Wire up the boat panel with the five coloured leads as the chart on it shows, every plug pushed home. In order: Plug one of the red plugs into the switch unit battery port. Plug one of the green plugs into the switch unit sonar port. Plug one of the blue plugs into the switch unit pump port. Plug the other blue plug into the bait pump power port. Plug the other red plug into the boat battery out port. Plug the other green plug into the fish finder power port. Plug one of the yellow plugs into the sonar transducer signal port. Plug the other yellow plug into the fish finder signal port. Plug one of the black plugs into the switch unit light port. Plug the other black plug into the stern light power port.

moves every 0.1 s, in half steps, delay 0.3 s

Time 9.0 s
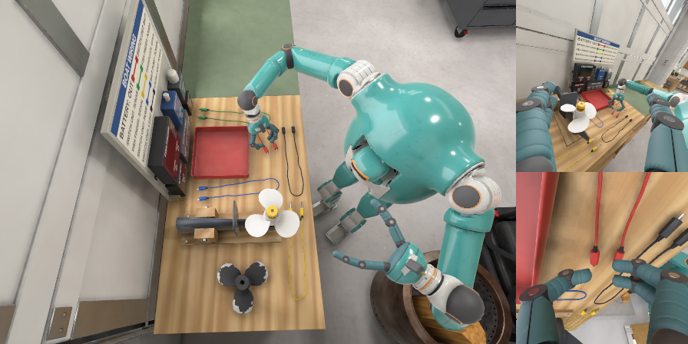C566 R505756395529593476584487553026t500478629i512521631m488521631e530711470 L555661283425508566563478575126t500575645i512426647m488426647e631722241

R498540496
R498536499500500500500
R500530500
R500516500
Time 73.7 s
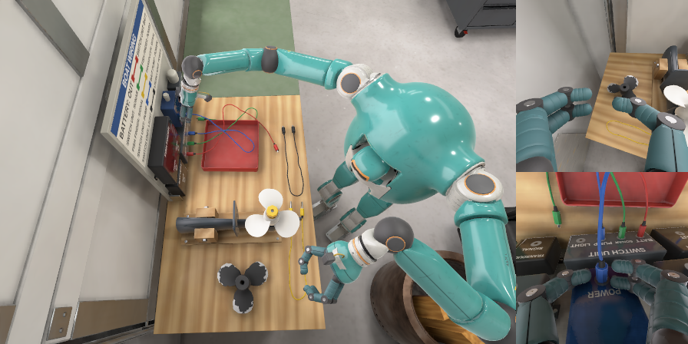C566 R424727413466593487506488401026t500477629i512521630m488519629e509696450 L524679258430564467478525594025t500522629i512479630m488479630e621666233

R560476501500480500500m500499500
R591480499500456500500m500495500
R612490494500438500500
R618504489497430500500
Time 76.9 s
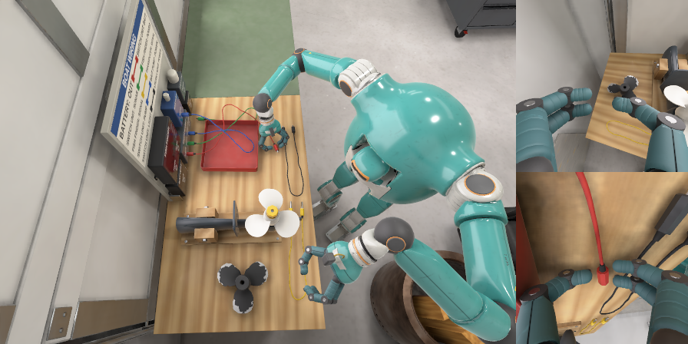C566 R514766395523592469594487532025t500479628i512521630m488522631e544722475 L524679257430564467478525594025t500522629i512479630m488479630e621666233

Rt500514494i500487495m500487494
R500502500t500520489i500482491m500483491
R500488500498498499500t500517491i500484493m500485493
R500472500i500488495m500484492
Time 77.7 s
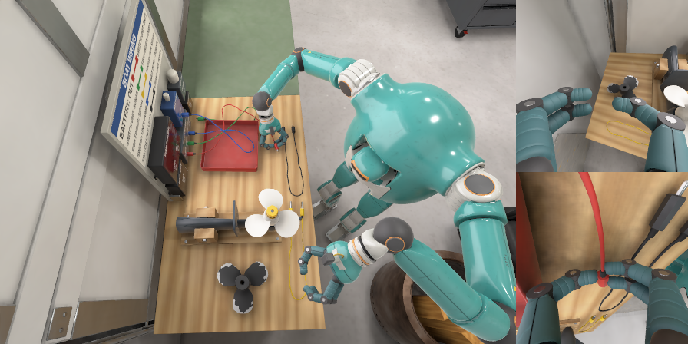C566 R515763396524592469594486533007t500487627i512509626m488514629e543721475 L523679258430564467478525594025t500522629i512479630m488479630e621666233

R500484500
Rt500515491i500489495m500484492
hold
hold
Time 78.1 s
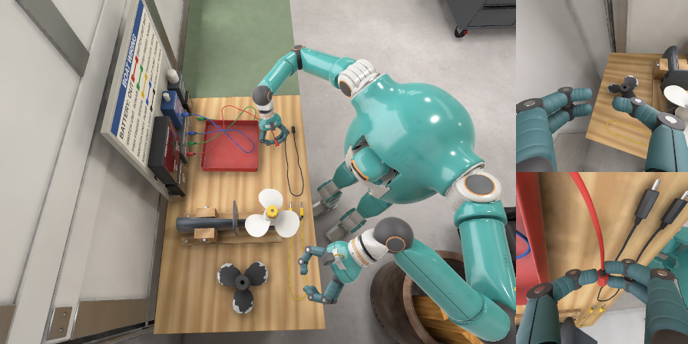C566 R515756396524592469594486532007t500487628i512509629m488513631e541718475 L523679258430564467478525594025t500522629i512479630m488479630e621666233

R497482497502504501500t500516490i500489494m500484491
R490464494504514501500
R476462485507532504500
R464468474510548504500
R449476464510558506500
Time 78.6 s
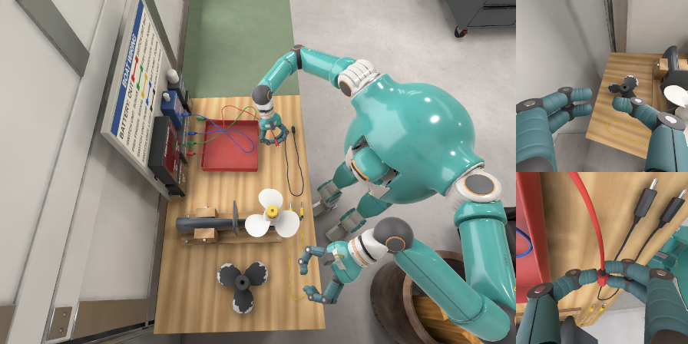C566 R514754395524592469594486531007t500487629i512509629m488513631e540717475 L523679258430564467478525594025t500522629i512479630m488479630e621666233

R439486457509562508500e457492468
R432492454508564507500e455502458
R429496451503564505500e455508451
R424500450499564507500t500517489i500488493m500483490e458514448
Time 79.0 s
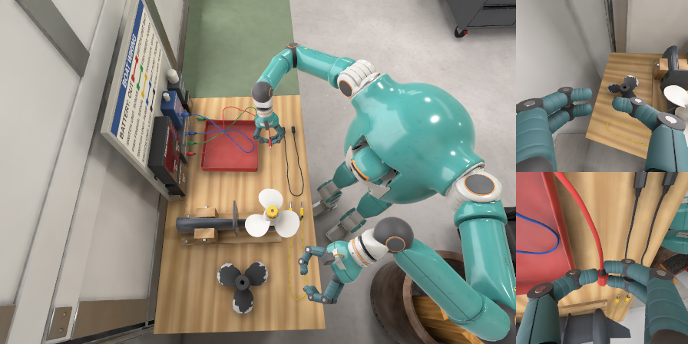C566 R506746390510595469599489498007t500487629i512509629m488513631e533713472 L523679258430564467478525594025t500522629i512479630m488479630e621666233

R421504447496564510500t500519487i500486492m500481489e460520442
R420504446494564510500t500521484i500484490m500479487e463524436
R418504445492564509500t500522483i500483489m500478486
R415508445489564509500
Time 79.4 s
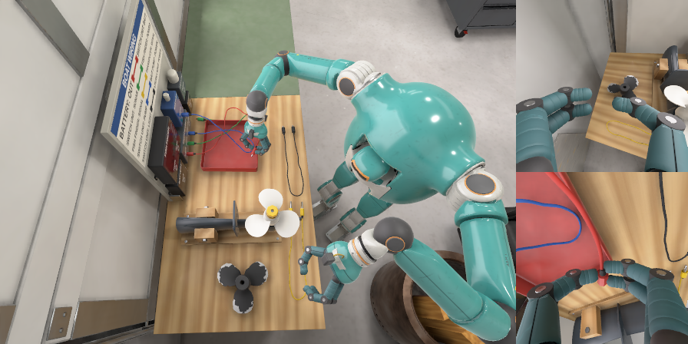C566 R490745380491595472588494452007t500487629i512509629m488513631e523714461 L523679258431564467478525594025t500522629i512479630m488479630e621666233

R414510446485564511500
R414514449481562513500
R412516452481560513500
R411520459481552513500
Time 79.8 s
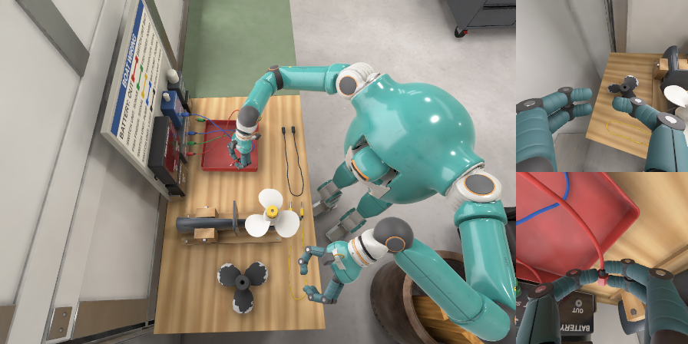C566 R471746368472593475556495417006t500487629i512508629m488513631e515719447 L523679258430564467478525594025t500522629i512479630m488479630e621666233

R416524469484540510500
R432524483489524506500
R453520493
R474512499
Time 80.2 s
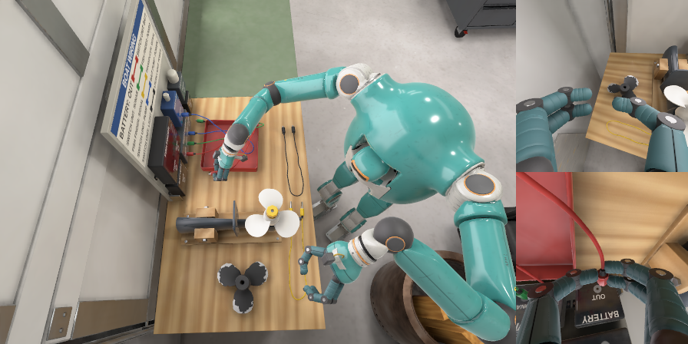C566 R452749358454586479516485402006t500487629i512508629m488513631e512724432 L523679258430564467478525594025t500522629i512479630m488479630e621666233

Rt500520486i500486491m500480488
Rt500517489i500488494m500483491
hold
R499500502i500488493
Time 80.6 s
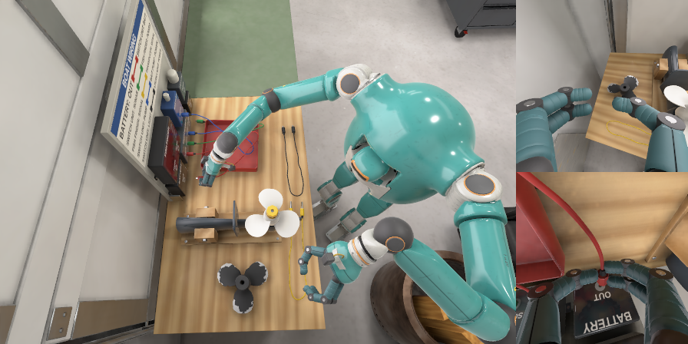C566 R440753355449584481506481402006t500487629i512508629m488513631e511725426 L523679258430564467478525594025t500522629i512479630m488479630e621666233

R489502501
R477502499
R473502498500502500500
R472502499
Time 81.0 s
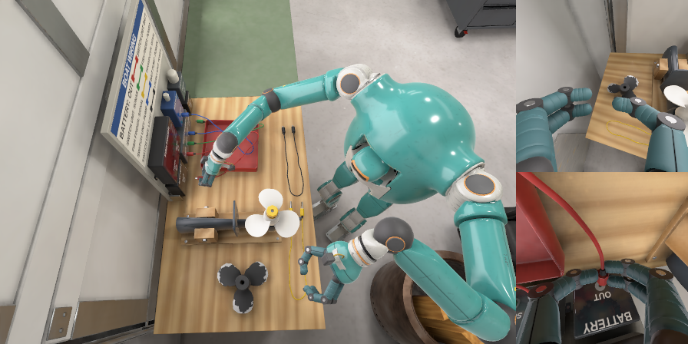C566 R440753356449584480507481402006t500487629i512509630m488513632e511725426 L523679258430564467478525594025t500522629i512479630m488479630e621666233

R473502500
R474502499
R477506499
R482510500
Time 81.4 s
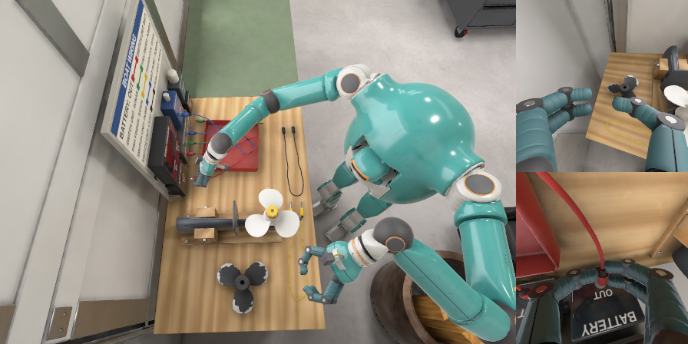C566 R435754355449584481506481402006t500487629i512509630m488513632e510724423 L523679257430564467478525594025t500522629i512479630m488479630e621666233

R487510499
R490510499
hold
R494502500
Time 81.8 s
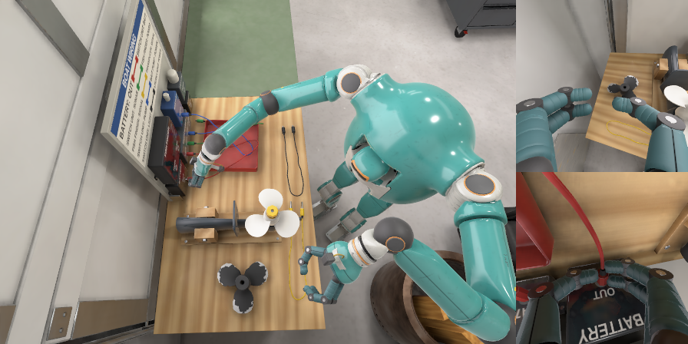C566 R430755356449584481506481402006t500487629i512509630m488513632e509723421 L523679257430564467478525594025t500522629i512479630m488479630e621666233

R487502499t500519486i500486491m500481488
R477502499t500518488i500487492m500482489
R469502499t500520486i500485491m500480488
R463500500t500522484i500484490m500479487
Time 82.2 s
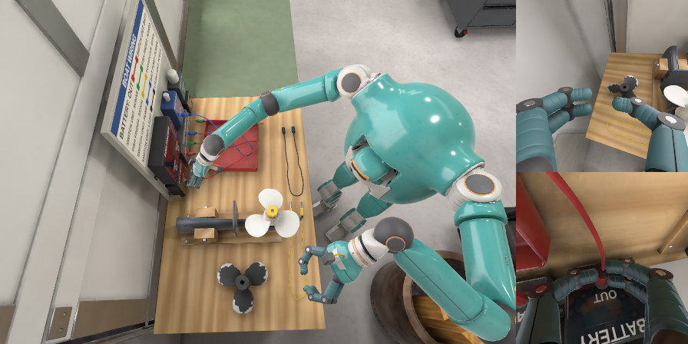C566 R429756355449584481506481402006t500487629i512509630m488513632e508723420 L524679258430564467478525594025t500522629i512479630m488479630e621666233

Rt500522483i500483489m500478486
Rm500478487
R480496501500502503500
R486496501
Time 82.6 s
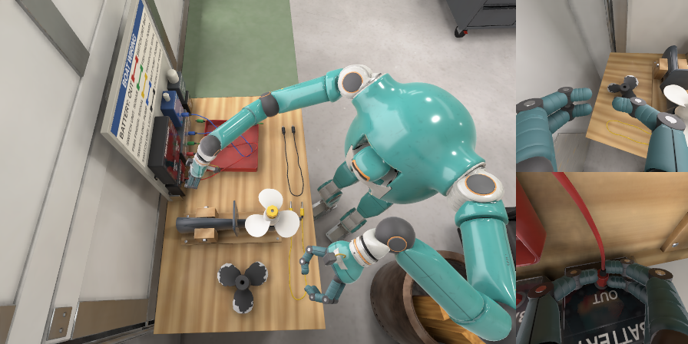C566 R426757355450585481506481402006t500487629i512508629m488513630e508721418 L524679258430564467478525594025t500522629i512479630m488479630e621666233

R489496501
hold
hold
Ri500484490
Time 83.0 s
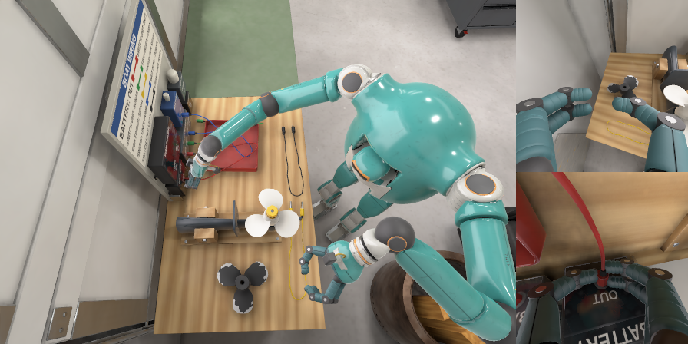C566 R426757355449584481506482402006t500487629i512508629m488513631e508722418 L524679258430564467478525594025t500522629i512479630m488479630e621666233

Rt500516489i500490493m500485491
Rt500502497i500503499m500498497
Rt500492500i500512501m500507499
R487496499t500490501i500513501m500508500
Rt500489502i500513502m500509501
Rt500495501i500507501m500505501
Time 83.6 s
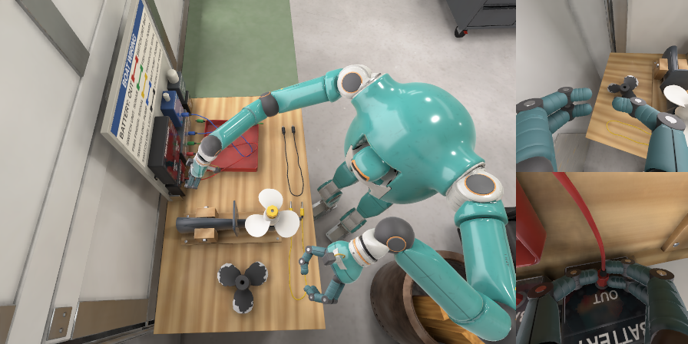C566 R426757355449584481506482402008t500487628i512510629m488514630e508722419 L524679258430564467478525594025t500522629i512479630m488479630e621666233

Ri500501500
R502498501t500501500m500503502
R519488506i500498500
R542474513m500501501
